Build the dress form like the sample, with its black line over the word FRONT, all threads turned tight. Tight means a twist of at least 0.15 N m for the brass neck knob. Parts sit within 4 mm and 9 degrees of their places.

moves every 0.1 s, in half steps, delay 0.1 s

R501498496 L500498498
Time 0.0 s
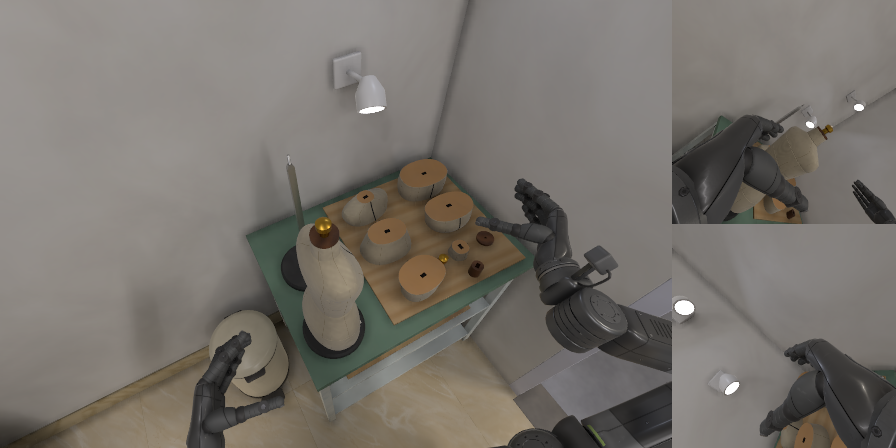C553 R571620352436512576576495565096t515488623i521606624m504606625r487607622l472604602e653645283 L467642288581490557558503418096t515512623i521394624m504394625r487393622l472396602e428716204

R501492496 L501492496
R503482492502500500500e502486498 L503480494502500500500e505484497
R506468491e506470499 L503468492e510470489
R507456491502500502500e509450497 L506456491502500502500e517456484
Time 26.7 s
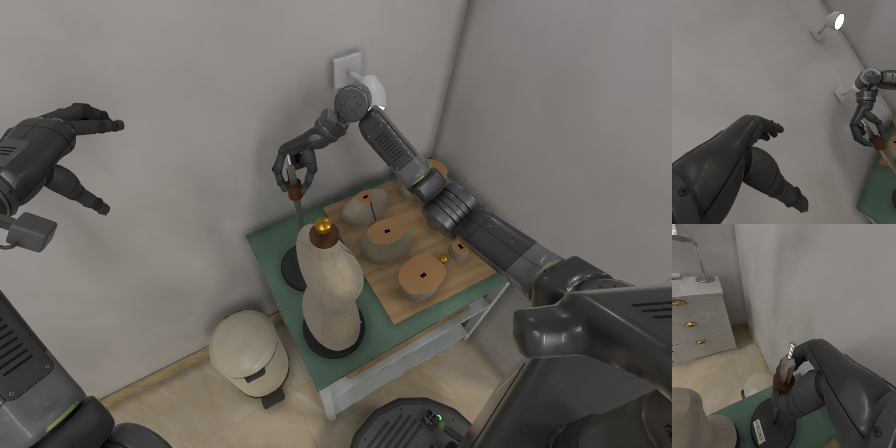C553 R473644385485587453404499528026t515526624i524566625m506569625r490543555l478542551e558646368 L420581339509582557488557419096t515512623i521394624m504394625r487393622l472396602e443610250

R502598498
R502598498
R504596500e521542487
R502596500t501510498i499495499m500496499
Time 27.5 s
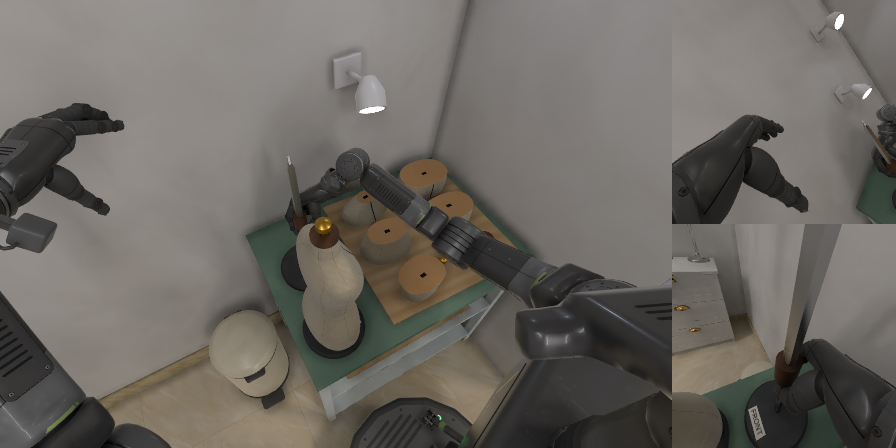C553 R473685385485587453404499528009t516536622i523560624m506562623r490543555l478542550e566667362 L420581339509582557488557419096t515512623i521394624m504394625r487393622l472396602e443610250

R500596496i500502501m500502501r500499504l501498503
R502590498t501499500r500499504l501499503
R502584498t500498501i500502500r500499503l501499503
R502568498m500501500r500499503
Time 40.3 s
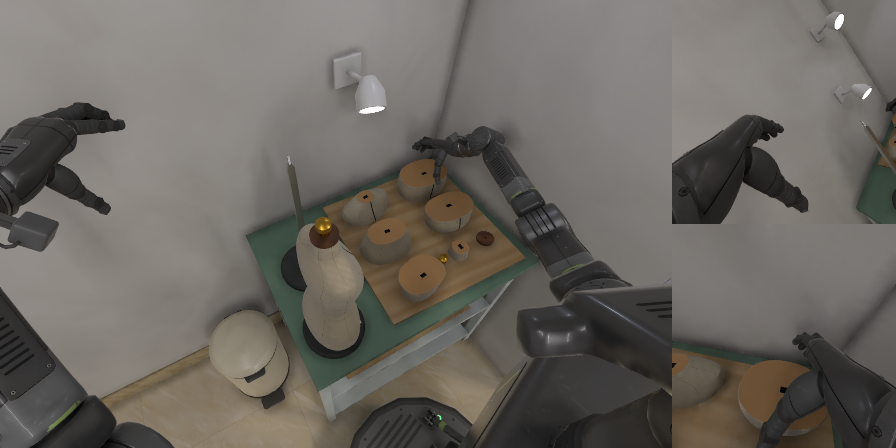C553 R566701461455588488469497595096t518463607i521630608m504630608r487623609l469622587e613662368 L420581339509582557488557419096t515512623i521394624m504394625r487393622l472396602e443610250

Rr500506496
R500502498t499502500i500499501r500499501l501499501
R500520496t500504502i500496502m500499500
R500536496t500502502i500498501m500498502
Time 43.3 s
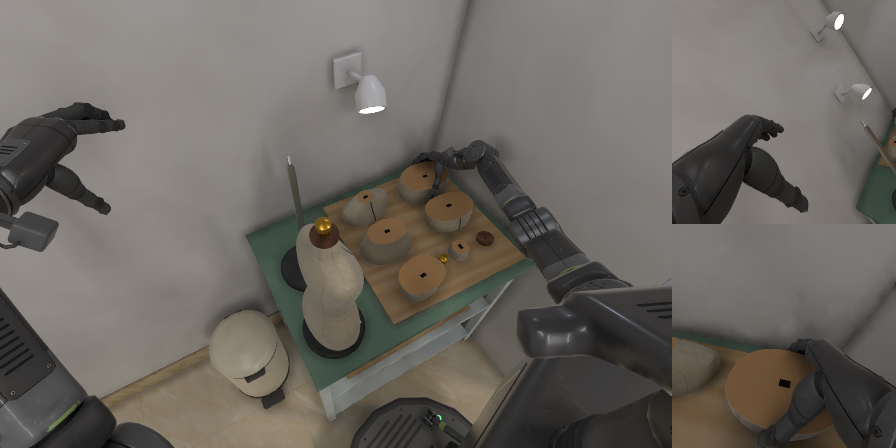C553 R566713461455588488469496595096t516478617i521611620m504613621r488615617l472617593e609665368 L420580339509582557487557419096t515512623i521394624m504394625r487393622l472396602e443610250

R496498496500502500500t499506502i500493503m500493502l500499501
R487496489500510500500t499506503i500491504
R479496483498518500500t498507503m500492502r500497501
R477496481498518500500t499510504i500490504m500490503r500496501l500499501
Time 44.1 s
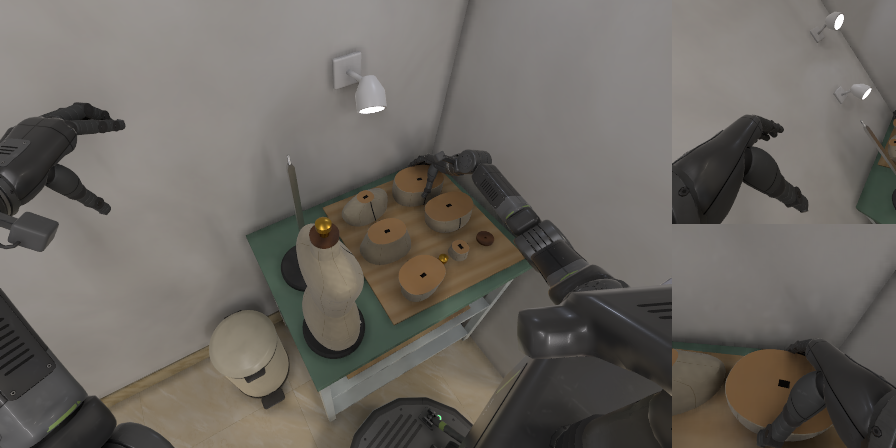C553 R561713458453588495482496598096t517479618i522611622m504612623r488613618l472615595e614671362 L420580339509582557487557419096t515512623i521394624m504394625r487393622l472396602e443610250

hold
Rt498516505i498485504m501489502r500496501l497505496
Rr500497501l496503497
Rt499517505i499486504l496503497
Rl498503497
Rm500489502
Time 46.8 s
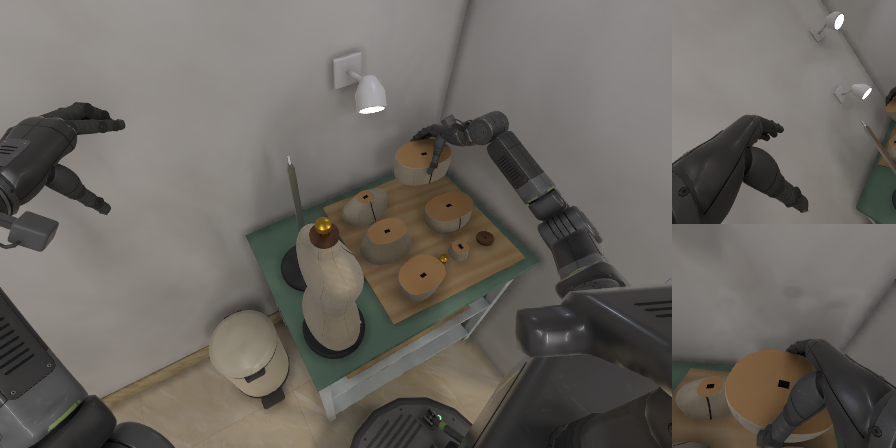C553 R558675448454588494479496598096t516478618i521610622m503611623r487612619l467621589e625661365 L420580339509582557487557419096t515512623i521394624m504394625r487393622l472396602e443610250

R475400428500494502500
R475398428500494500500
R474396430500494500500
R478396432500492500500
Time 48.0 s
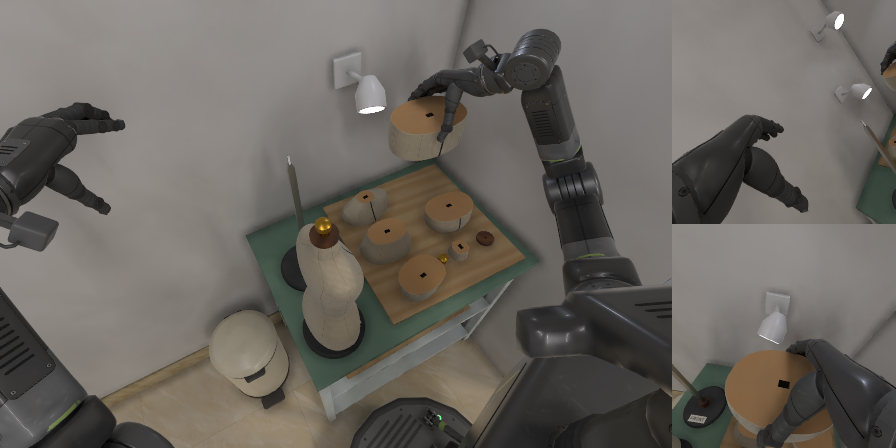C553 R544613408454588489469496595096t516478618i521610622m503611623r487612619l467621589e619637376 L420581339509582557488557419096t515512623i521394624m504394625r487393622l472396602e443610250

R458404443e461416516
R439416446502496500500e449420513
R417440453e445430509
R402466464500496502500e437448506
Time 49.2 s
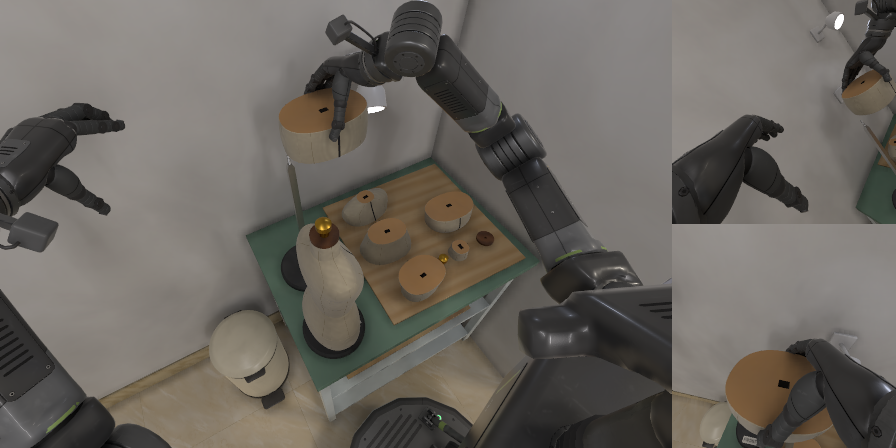C553 R488598389454588487464495593096t516478618i521610622m503611623r487612619l468621589e579611378 L420581339509582557488557419096t515512623i521394624m504394625r487393622l472396602e443610250

R417510489e433494478
R444508492e453498483
R472496496e481496491
R494500498500500500500
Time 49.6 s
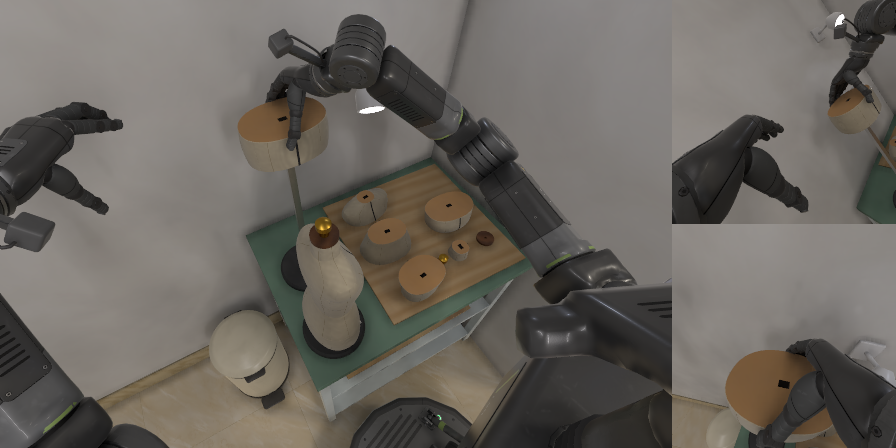C553 R471600387454588487464495593096t516478618i521610622m503611623r487612619l468621589e565609374 L420580339509582557487558419096t515512623i521394624m504394625r487393622l472396602e443609249

hold
hold
hold
hold
R504498500
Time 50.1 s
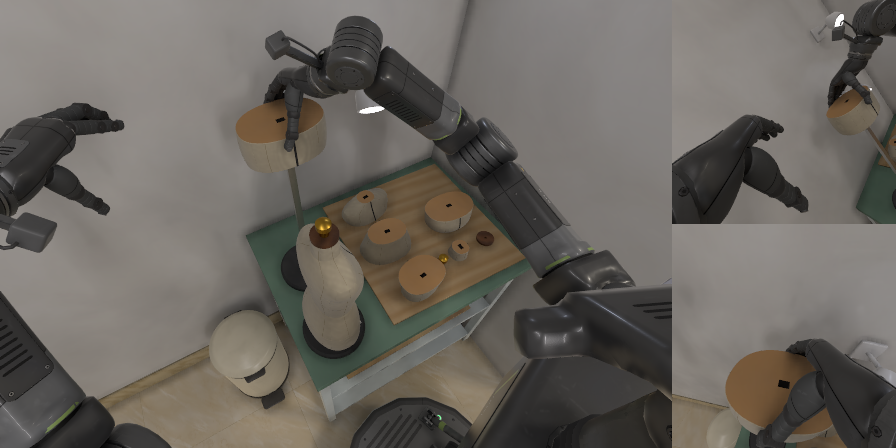C553 R471600387454588487464495593096t516478618i521610622m503611623r487612619l468621589e564609373 L420581339509582557488557419096t515512623i521394624m504394625r487393622l472396602e443610250

R506498500
hold
hold
hold
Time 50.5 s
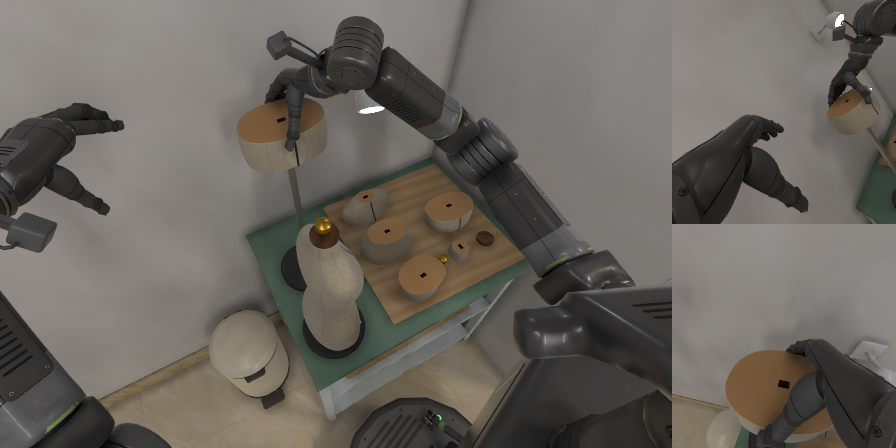C553 R471600387454588487464495593096t516478618i521610622m503611623r487612619l468621589e564609374 L420581339509582557488557419096t515512623i521394624m504394625r487393622l472396602e443610250

R502506494500498502500
R505514492
R504520494
R504522496
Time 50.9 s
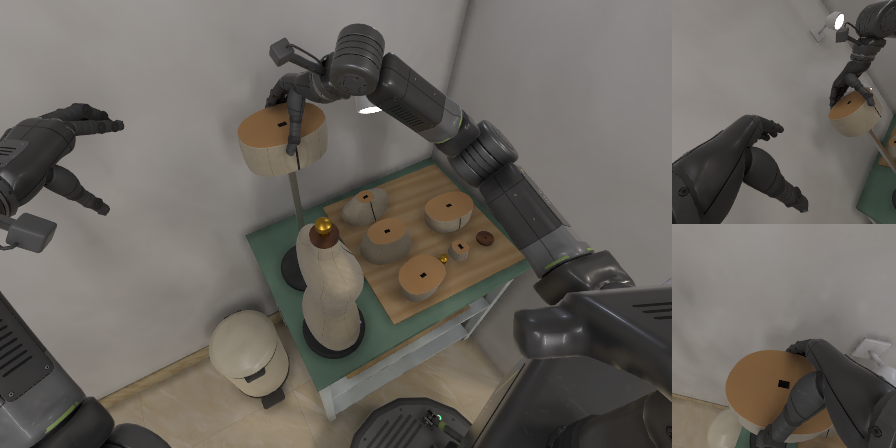C553 R471603387454588487464495593096t516478618i521610622m503611623r487612619l468621589e565611374 L420581339509582557488557419096t515512623i521394624m504394625r487393622l472396602e443610250

R502524498
R502524498
R502524498
R502526498
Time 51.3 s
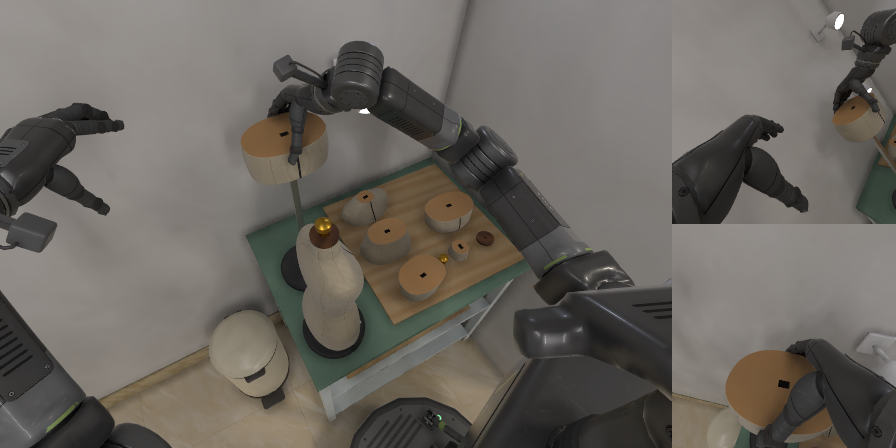C553 R471608386453587487464495593096t516478618i521610622m503611623r487612619l468621589e567615375 L420581339509582557488557419096t515512623i521394624m504394625r487393622l472396602e443610250

R502530498
R502540498
R502558496500498500500
R502572496e522542507
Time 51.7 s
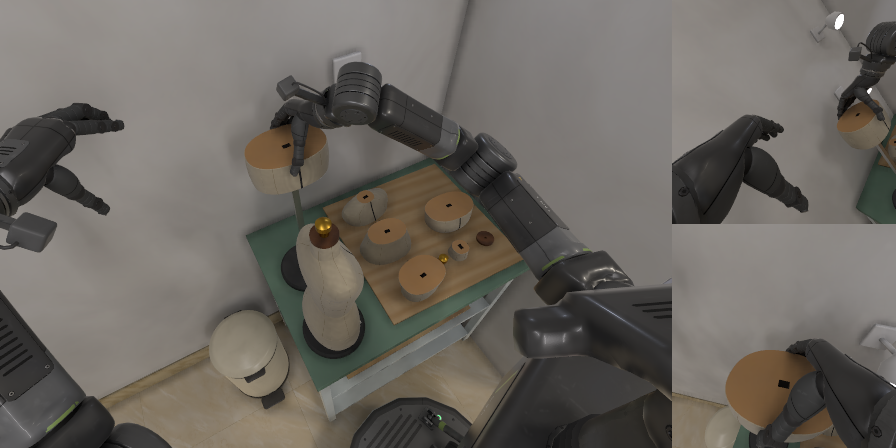C553 R471616387453587487464494593096t516478618i521610622m503611623r487612619l468621589e568619376 L420581339509582557488557419096t515512623i521394624m504394625r487393622l472396602e443610250

R502578496e522542505
R504578498e520544503
R502580496e518546501
R502582496e520544501
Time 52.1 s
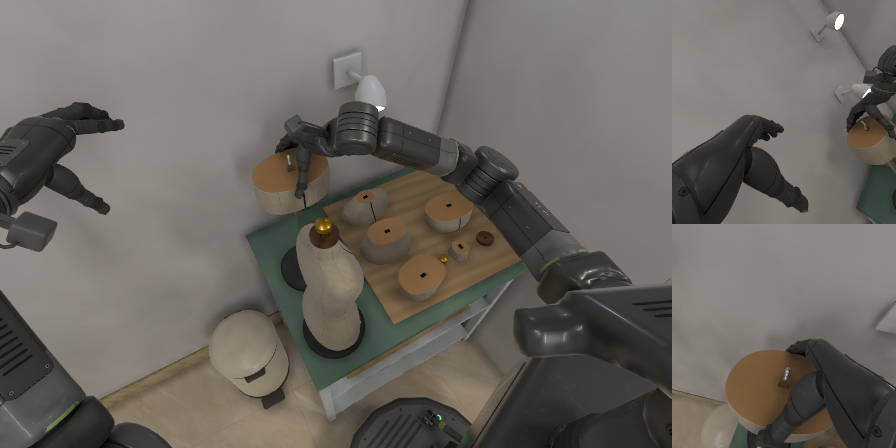C553 R472633387453587487463494593096t517478618i521610622m503611623r487612619l468621589e573628378 L420580339509582557487557419096t515512623i521394624m504394625r487393622l472396602e443610250

R502580496
R502580498
R502580498
R502580498
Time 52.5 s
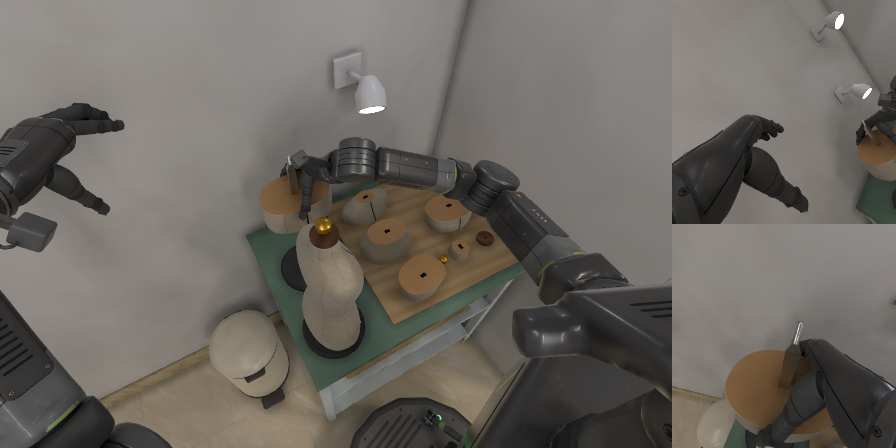C553 R471651387454588487463495593096t516478618i521610622m503611623r487612619l468621589e577638377 L420581339509582557488557419096t515512623i521394624m504394625r487393622l472396602e443610250

R502580498
R502578498
R502568498e510528493
R502554498e508520495
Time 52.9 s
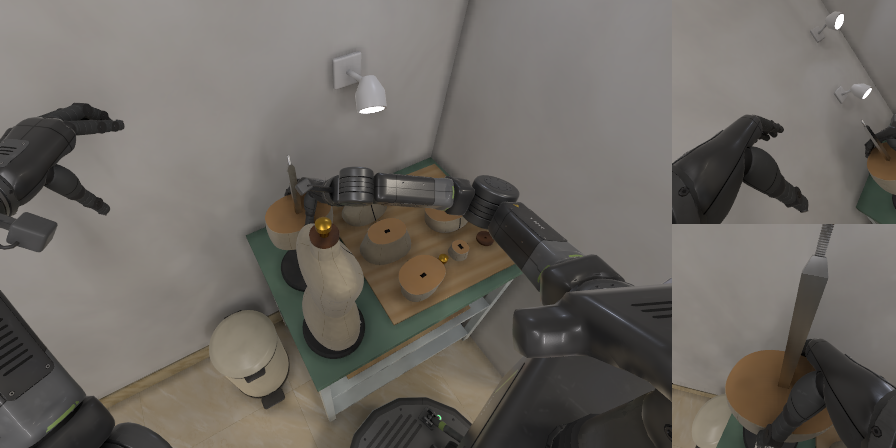C553 R472668387454588486463495593096t517478618i521610622m503611623r487612619l468621589e580647376 L420581339509582557488557419096t515512623i521394624m504394625r487393622l472396602e443610250

R502530496
hold
hold
hold
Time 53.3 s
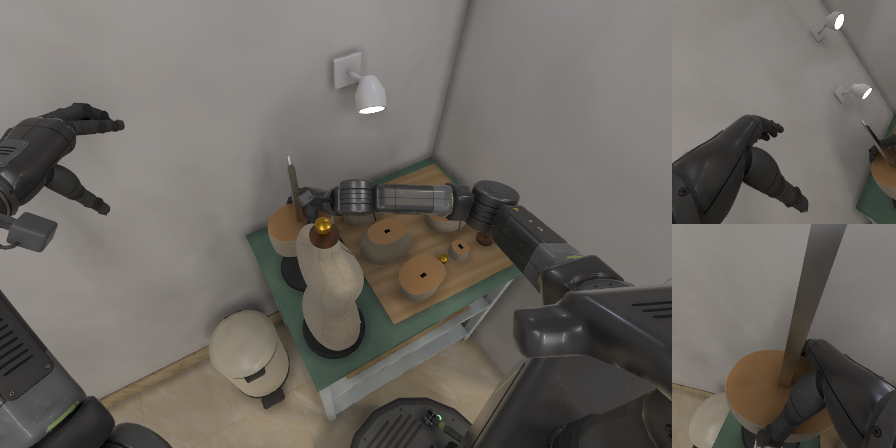C553 R472674387453588487463494593096t517478618i521610622m503611623r487612619l468621589e581650375 L420581339509582557488557419096t515512623i521394624m504394625r487393622l472396602e443610250

R502516498
R502540498
R502554498
R502558498
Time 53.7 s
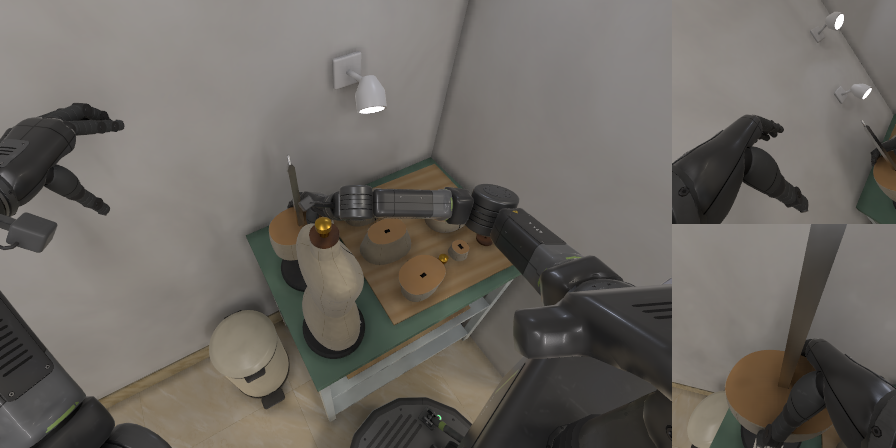C553 R472680387453587487463494593096t517478618i521610622m503611623r487612619l468621589e582652374 L420581339509582557488557419096t515512623i521394624m504394625r487393622l472396602e443610250

R502558498
R502558498e501522490
R502554498e501518492
R502548498e499518492
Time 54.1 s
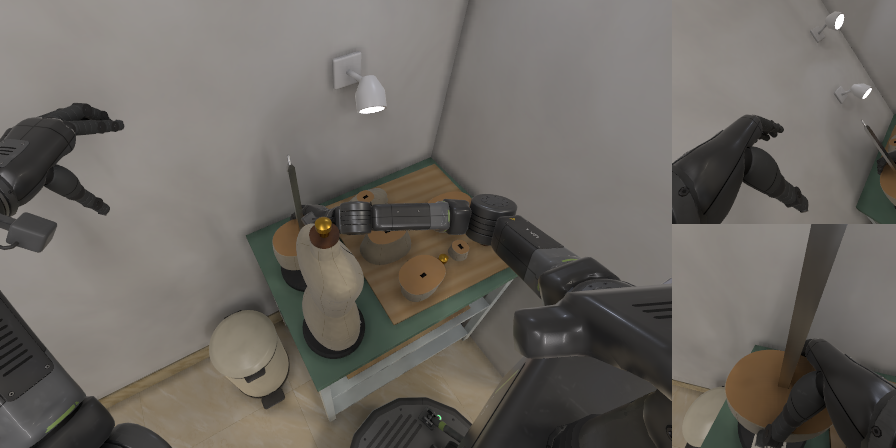C553 R472693387454588487463495593096t517478618i521610622m503611623r487612619l468621589e583657372 L420581339509582557488557419096t515512623i521394624m504394625r487393622l472396602e443610250

R502538498e499516492
R502526498
R502512498
hold
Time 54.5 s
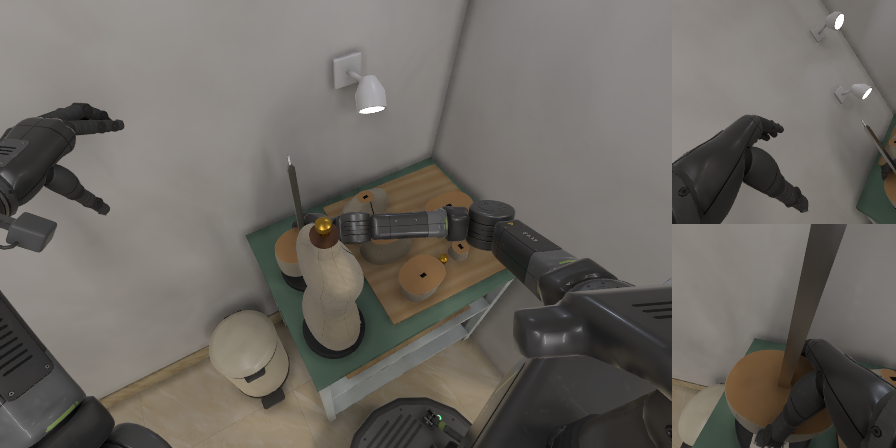C553 R472700387453587487463494593096t517478618i521610622m503611623r487612619l468621589e583660371 L420581339509582557488557419096t515512623i521394624m504394625r487393622l472396602e443610250

hold
Rt499508503i500493502m500495501r500499500l500502498
Rt499500500i500499500m500500501r499500500l500500499
Rt497499500i500501500m500501500r500501499l500501499
Rt500498499i500502499m500501499r500502499l499501499
Rt502497499i500501499m500502498r500503498l499503497
Rt503497498i500502498m500502497r500503498l499503496
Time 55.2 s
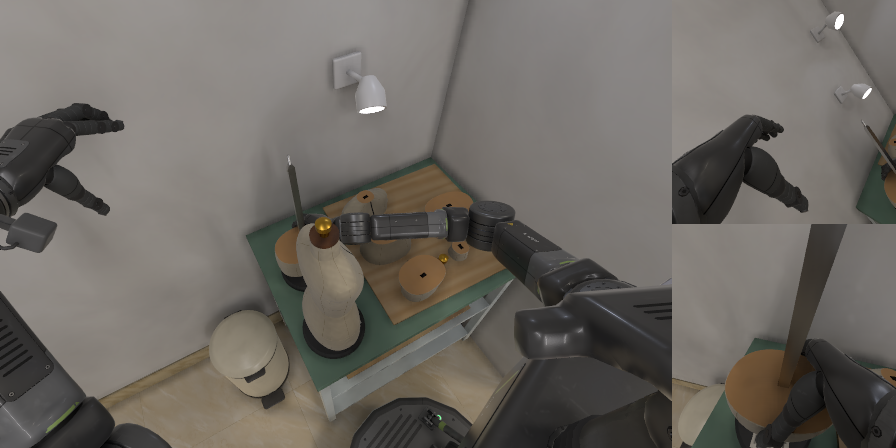C553 R472700386454588487463494593096t516477617i521613621m503613623r487613618l468621588e583661371 L420581339509582557488557419096t515512623i521394624m504394625r487393622l472396602e443610250

Rt500492494i499509493m500509493r500508494l500503496
Rt496488488i499512490m500511491r501509493l501503497
Rt496490488i500513490m500510492r500512491l501502497
Rt495496492m501508493l501501498
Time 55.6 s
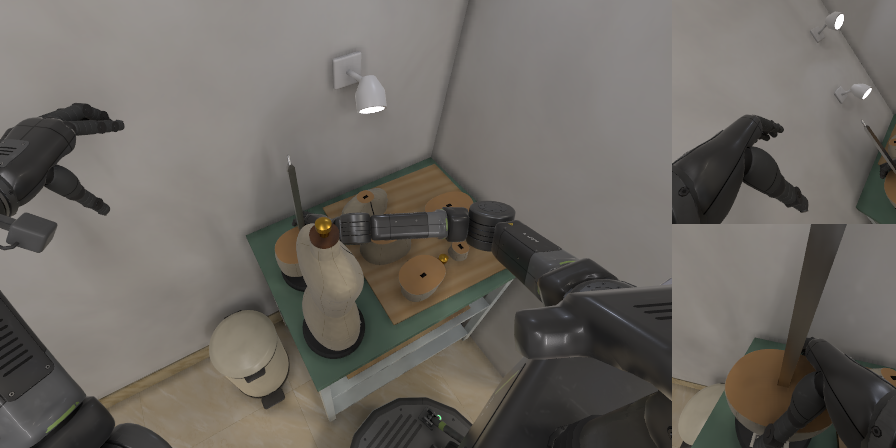C553 R472701386454588487463495593096t518468611i520620615m503621616r487621612l468624585e583661371 L420581339509582557488557419096t515512623i521394624m504394625r487393622l472396602e443610250

Rt497499495r500505496l501501499
Rt498499497
Rt500498497
Rt502498497
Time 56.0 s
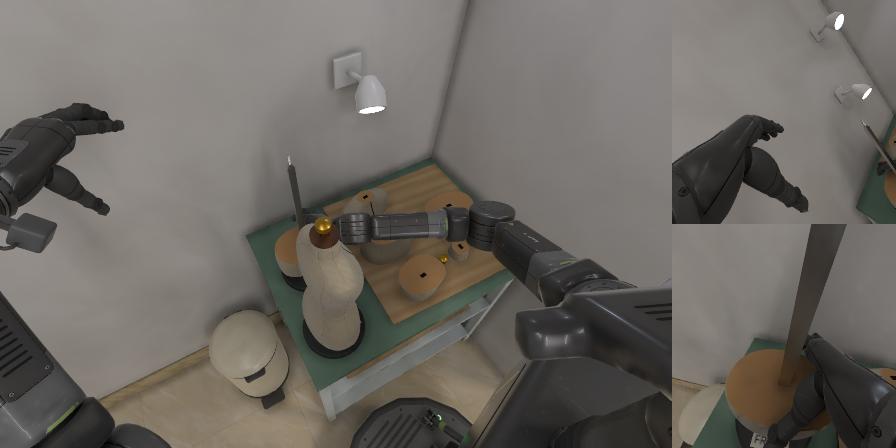C553 R472700386454588487463495593096t512464605i521628609m504629609r487629606l469626583e583661371 L420581339509582557488557419096t515512623i521394624m504394625r487393622l472396602e443610250

R512494505
R529486512t503498497l501499502
R549472519t503498497
R561458524t503499499
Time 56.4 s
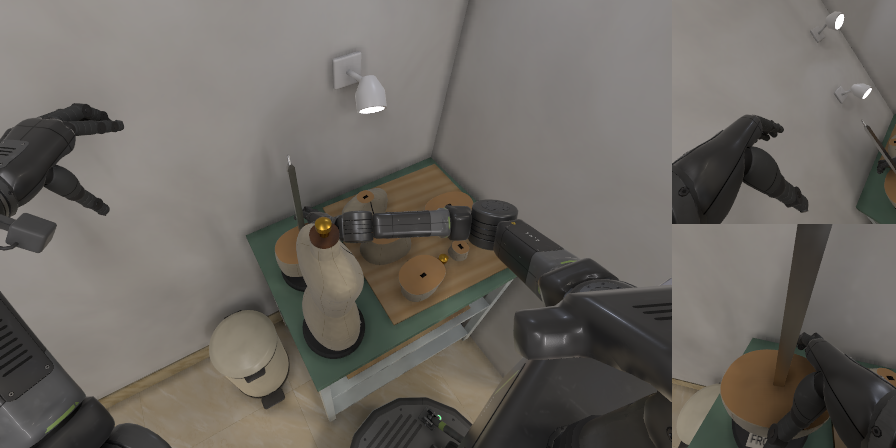C553 R474699388454588487463495593096t512464606i521628608m504629609r487629606l469625583e586660371 L420581339509582557488557419096t515512623i521394624m504394625r487393622l472396602e443610250

R559452522t502500501
R543458517t501501502
R525472510t501501502
R512484505
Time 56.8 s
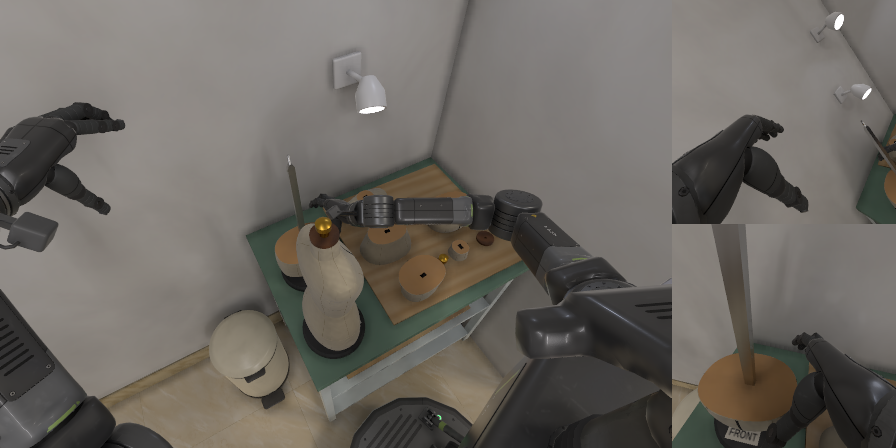C553 R485691392453587487463494593096t515464607i521628608m504629609r487629606l470624585e596655374 L420580339509582557487557419096t515512623i521394624m504394625r487393622l472396602e443610250

hold
hold
R500498496
hold
hold
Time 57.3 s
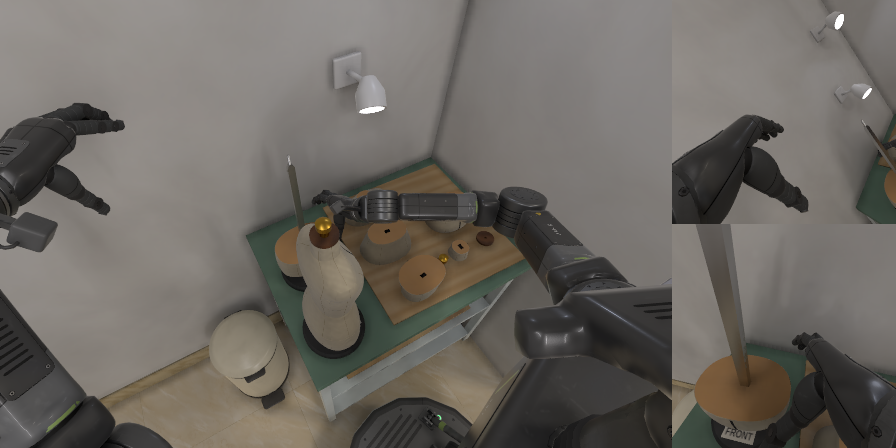C553 R487689393453588487463494593096t515465608i521628608m504629609r487629606l470624585e598654374 L420581339509582557488557419096t515512623i521394624m504394625r487393622l472396602e443610250

hold
R498498496
hold
R500498498
hold
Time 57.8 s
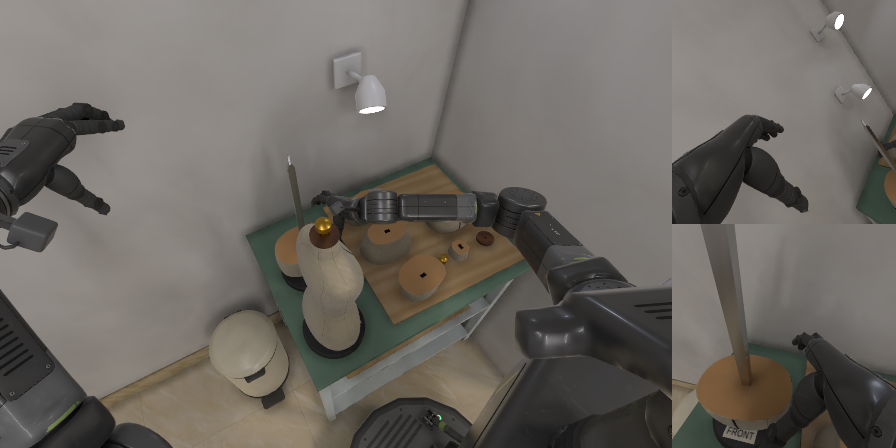C553 R486690393453588487463495593096t515465608i521628608m504629609r487629606l470624585e598654374 L420581339509582557488557419096t515512623i521394624m504394625r487393622l472396602e443610250

hold
Re496512494
Re495532486
Re491546479
Re490550475
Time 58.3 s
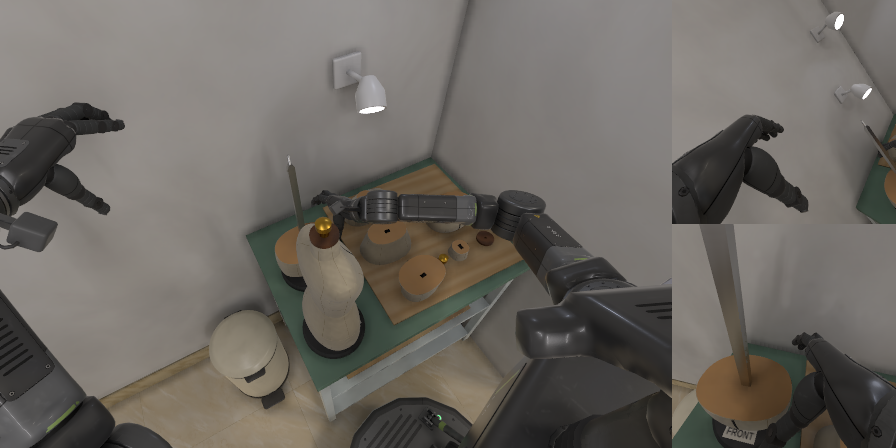C553 R486689393453587487463495593096t515465608i521628608m504629609r487629606l470624585e597657373 L420580339509582557488557419096t515512623i521394624m504394625r487393622l472396602e443610250

R500496498e488548473
Re486548471
Re484544471
hold
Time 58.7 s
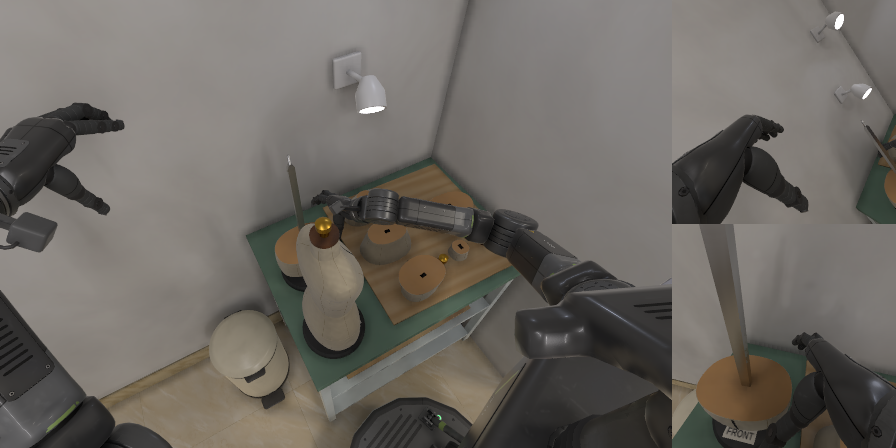C553 R486689393454588486463495593096t515465608i521628608m504629609r487629606l470624585e595667368 L420581339509582557488557419096t515512623i521394624m504394625r487393622l472396602e443610250

hold
hold
R526496504496500502500t500503503i500496503m500497503r500497503l501498502
R554494509490498503500t500509507i500490508m500491507r500491507l502494507
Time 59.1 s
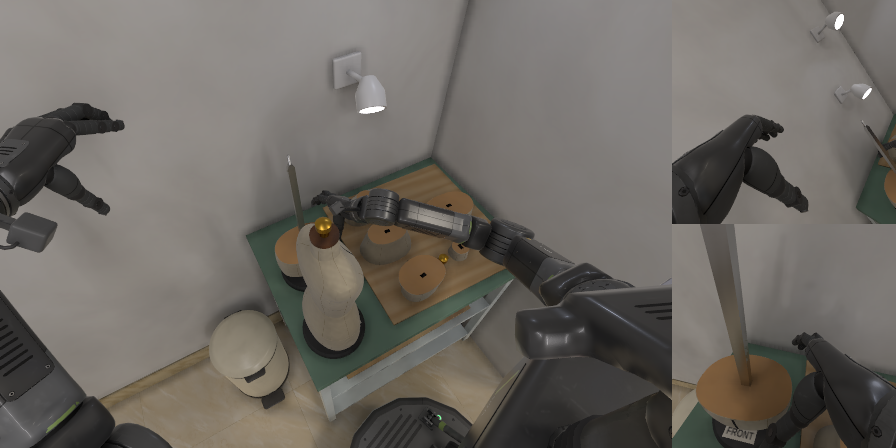C553 R486690393454588487463495593096t515465608i521628608m504629609r487629606l470624585e594670365 L420581339509582557488557419096t515512623i521394624m504394625r487393622l472396602e443610250

R585498515488496505500t500512509i500487510m500488510r500488509l502491509
R601504518490496505500t500510507i500488509m500488509r500488509l501491509
R613514523494494504500t500507504i500488508m500488508r500489508l501490509
R611522523500494502500t500504502i500494503m500494503r500496503l500491507
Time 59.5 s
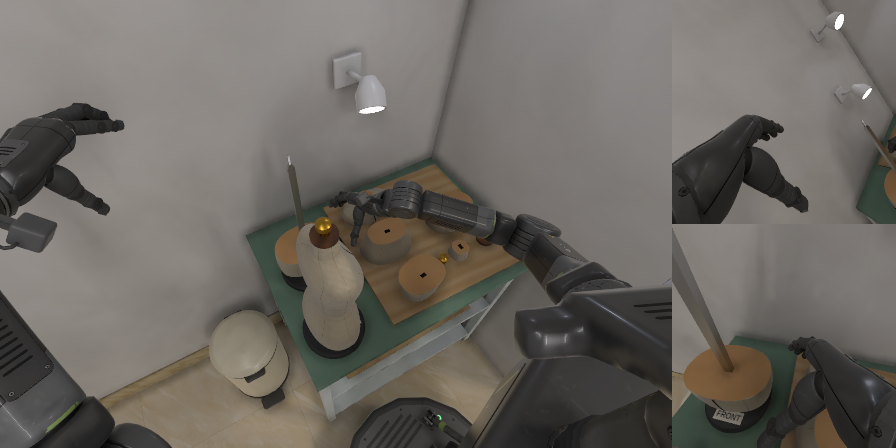C553 R502690396451585480461500592096t515476616i521616618m504618619r487618615l472616594e611667366 L420581339509582557488557419096t515512623i521394624m504394625r487393622l472396602e443610250

R605532521506494500500t500503502i500494503m500495503r500494503l500495503
R591536518512494499500t500504503m500497502l500497502
R573532515512496499500t500504503m499500500l500499501
R550522509510498499500t500504501i500498501m500497501
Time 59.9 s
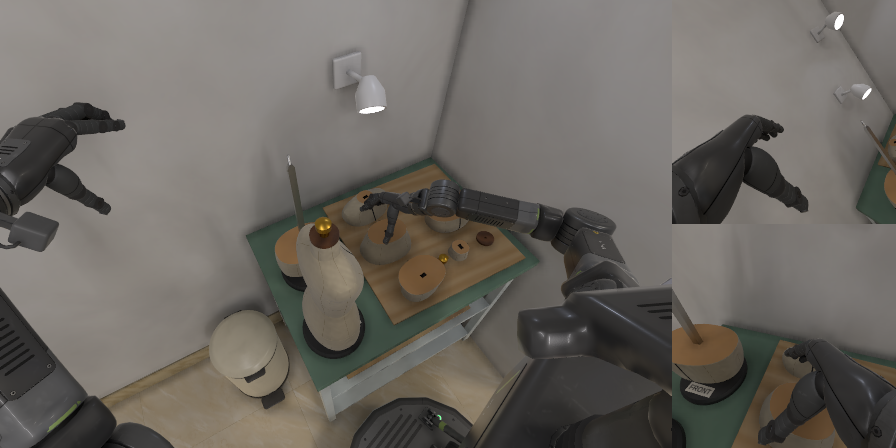C553 R523696400452585480457497590096t515481620i521605624m504610623r488610620l472608600e632658362 L420581339509582557487557419096t515512623i521394624m504394625r487393622l472396602e443610250

R524510504t500501501i500503499m500499501
Rt500502501m500499501
hold
hold
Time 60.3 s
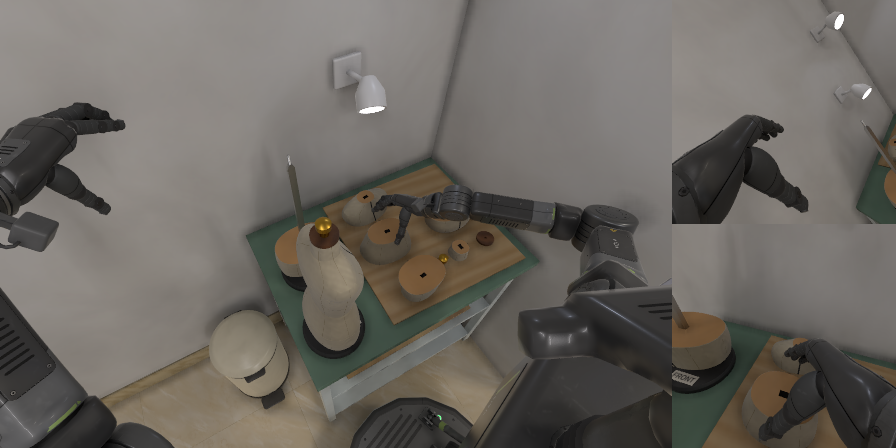C553 R530699402452586484456493590096t515484621i521607624m504609624r488609620l472607601e638654361 L420581339509582557488557419096t515512623i521394624m504394625r487393622l472396602e443610250

R502518498
R502538500500498500500
R502548500
R500544500
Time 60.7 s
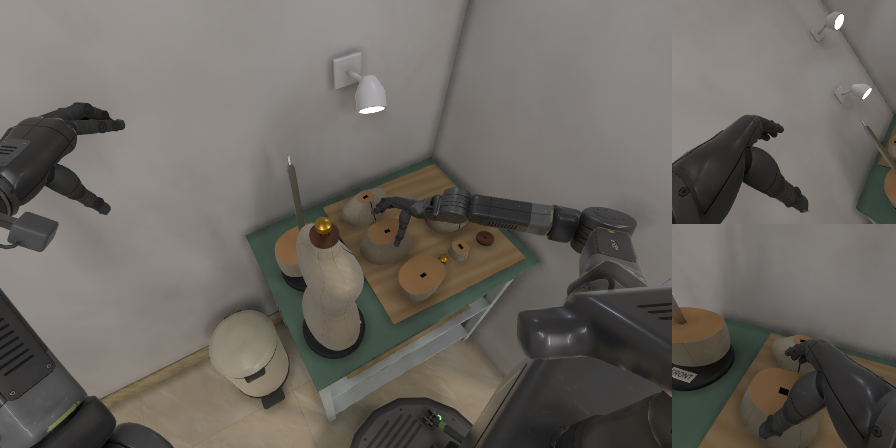C553 R530704402452586483456493589096t515485622i521608623m504609624r488609620l472606601e638656360 L420581339509582557487557419096t515512623i521394624m504394625r487393622l472396602e443610250

R500536500
R500526498
hold
hold
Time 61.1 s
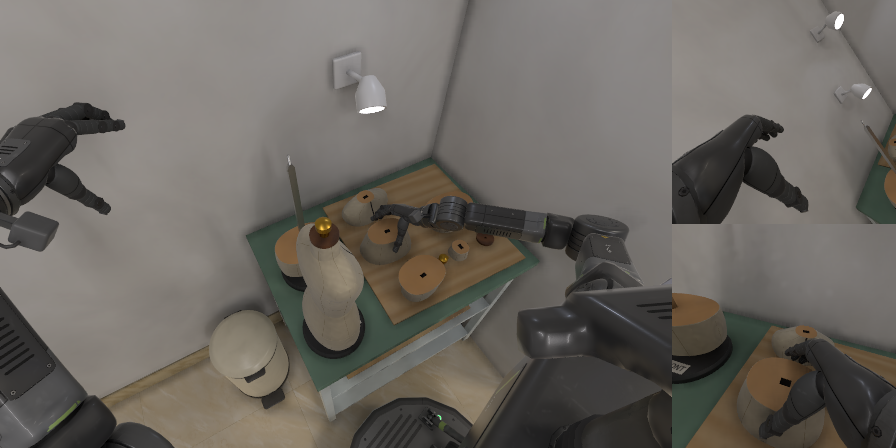C553 R530712403452586483456493589096t515485622i521608623m504609624r488609620l472606601e636660359 L420581339509582557488557419096t515512623i521394624m504394625r487393622l472396602e443610250

hold
R500498498
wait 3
R500496498
hold
hold
Rt500506502i500493502m500494501r500495501l500495503
Rt500511502i500488502m500488501r500490501l500490505
Rt500511502i500489501m500488501r500490501l500490505
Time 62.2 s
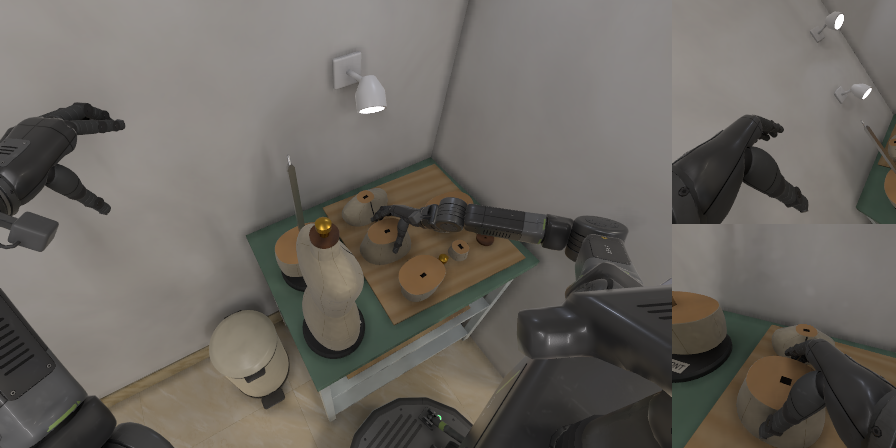C553 R530712403452586483456493589096t515486622i521606624m504608624r488608620l472606601e636660359 L420581339509582557488557419096t515512623i521394624m504394625r487393622l472396602e443610250

Ri500491500m500489500r500489501l500495503
Rt500496499i501500500m500499500
Rt500516502i500494501m500498500r500495500l500497501
Rt501533502i500489502m500496500r500498500
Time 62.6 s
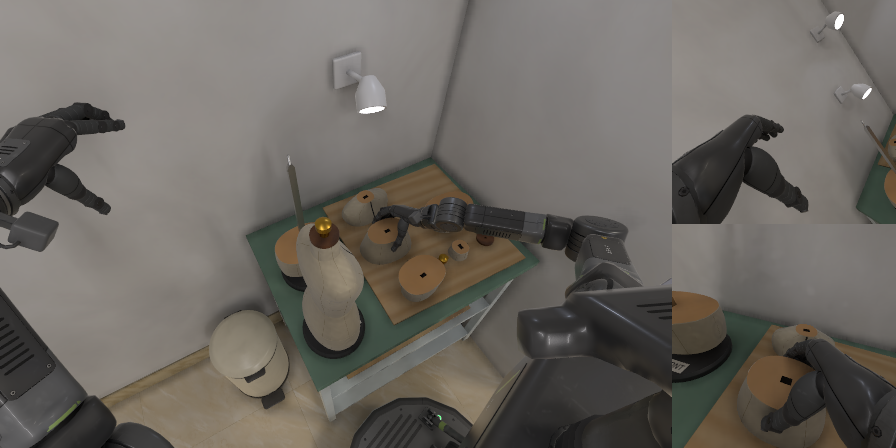C553 R530712403452586483456493589090t515492623i521596625m504597625r488596622l472597606e636660359 L420581339509582557488557419096t515512623i521394624m504394625r487393622l472396602e443610250

Rt501543500i499482501m500491500r500495500l500498501
Rt500539499i499481501m500490500r500493501
Ri499478501m500487500l500499501
Rr501492501
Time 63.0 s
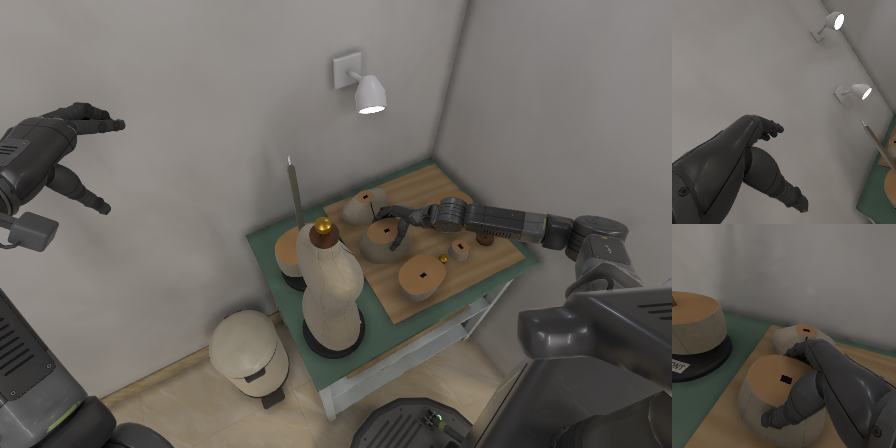C553 R530712403452586483456493589086t517496625i521596625m504598625r487597621l472595607e636660359 L420581339509582557487557419096t515512623i521394624m504394625r487393622l472396602e443610250

R500498498t499537499
Ri500479501m501488500
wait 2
R498490496500480500500
R496482496500462498500t498538499
R498476502502454500500
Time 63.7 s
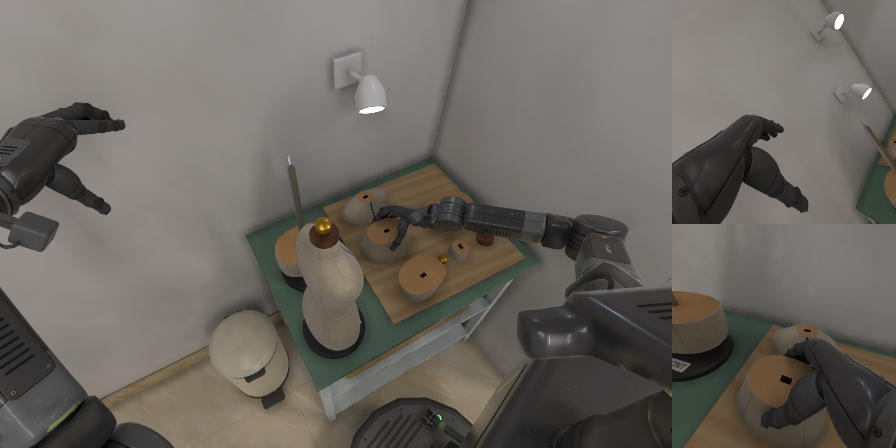C553 R530712402454586480451494587086t516496624i521596626m504597625r487596622l472593608e636659360 L420581339509582557487557419096t515512623i521394624m504394625r487393622l472396602e443610250

R498478500502452500500
R496484500502450500500
R494490496500448500500
R494494496500446502500
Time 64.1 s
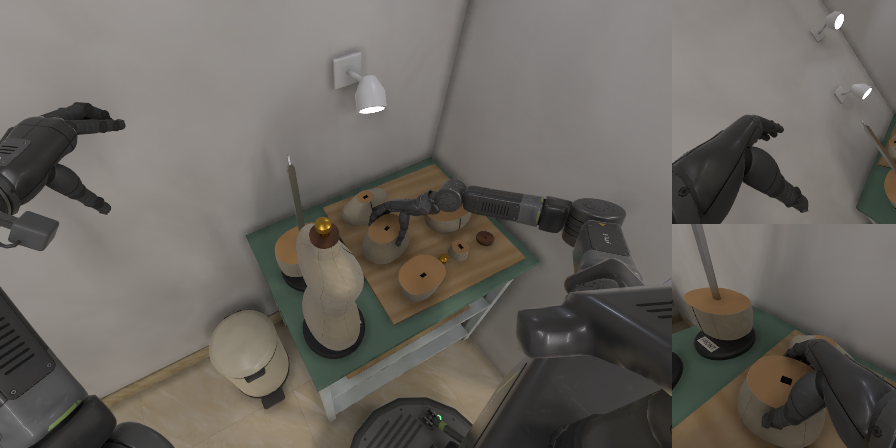C553 R530709402464587467425494566086t515495624i521595626m504597625r487596622l472593608e632654365 L420581339509582557487557419096t515512623i521394624m504394625r487393622l472396602e443610250

R494494496500444502500
R492494494500444500500
R492494494502446500500
R494496494502446500500
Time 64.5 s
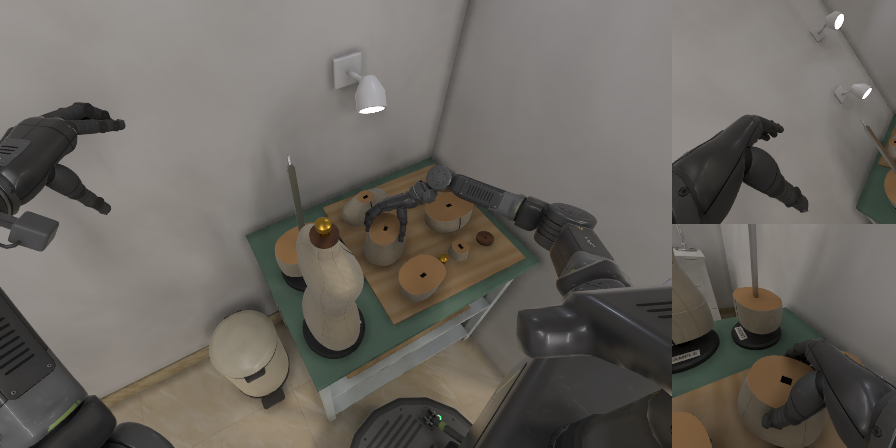C553 R529708401479586454405494531086t515495624i521595626m504597625r487596622l472593608e620660367 L420581339509582557488557419096t515512623i521394624m504394625r487393622l472396602e443610250

R494498494500446500500
R494498494500446500500
R494498494500446500500
R495502492502446498500
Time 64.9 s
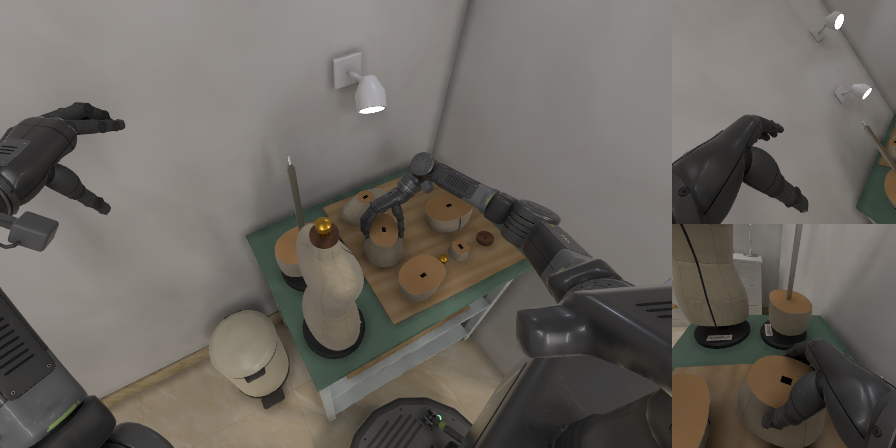C553 R529709400497586450400493493086t515495624i521595626m504597625r487596622l472593608e603661371 L420581339508582557488557419096t515512623i521394624m504394625r487393622l472396602e443610250

R495506492502448498500
R494510494500460500500
R496512496500474500500
R502510496
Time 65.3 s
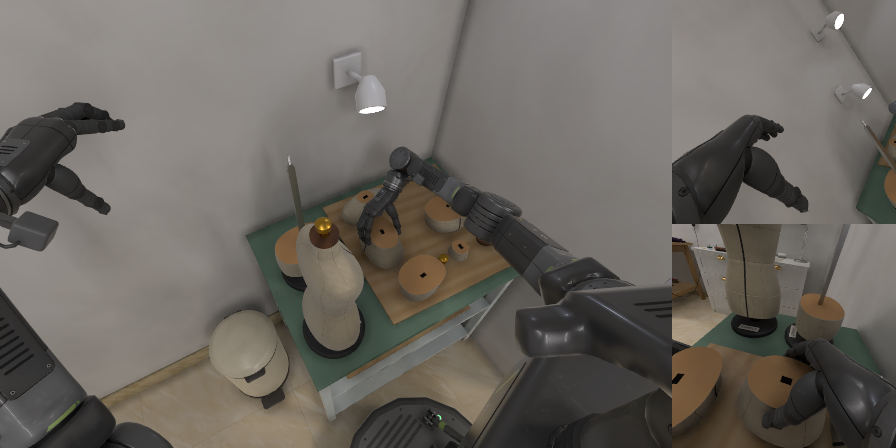C553 R528710400515586452409493459086t515495624i521595626m504597625r487596622l472593608e581656373 L420581339509582557488557419096t515512623i521394624m504394625r487393622l472396602e443610250

R502502496502496498500
hold
R502498496500500500500
Rt499532500i500483501m500490500r501494501
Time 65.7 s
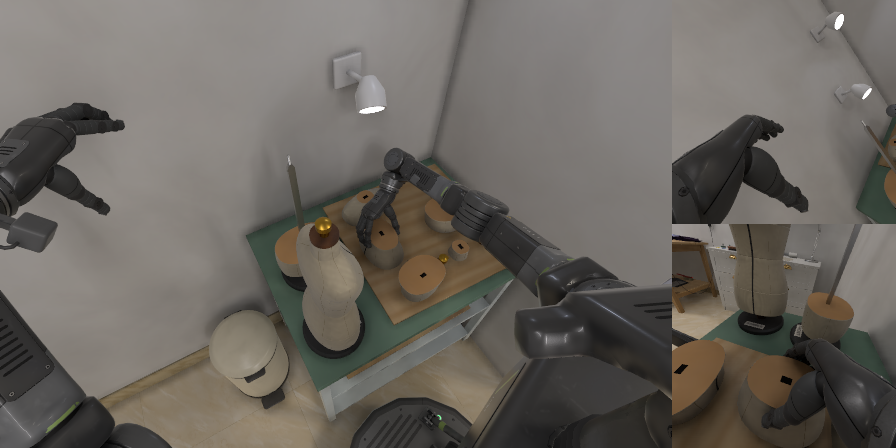C553 R528712399518587453412494454086t515495624i521595626m504597625r487596622l472593608e576654372 L420580339509582557487557419096t515512623i521394624m504394625r487393622l472396602e443610250

Rt499513501i500493501m500496500r500497500
Rt500499500i500501500m500501500r500501500
Rt500499500l500501500
Rt500499500i500502500m500502500r500502500l500502499
Rt500499500i500502500m500503500r500503500l500503499
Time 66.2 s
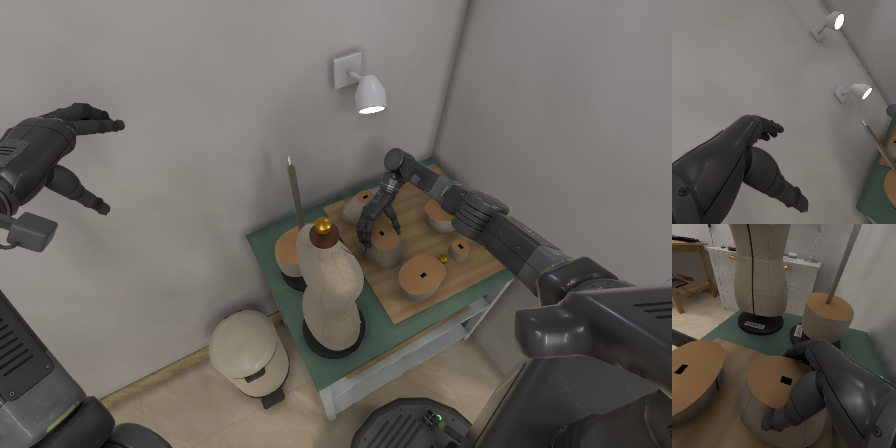C553 R528712399518586453411494454090t516493624i521597626m504598625r487597622l472593608e576654372 L420581339509582557488557419096t515512623i521394624m504394625r487393622l472396602e443610250

Rt500497500i500505500m500505500r500505500l500506498
Rt500492498i500509498m500509499r500509499l499514493
Rt500494498i500508498r500509499l499511494
Rt500497499r500506499
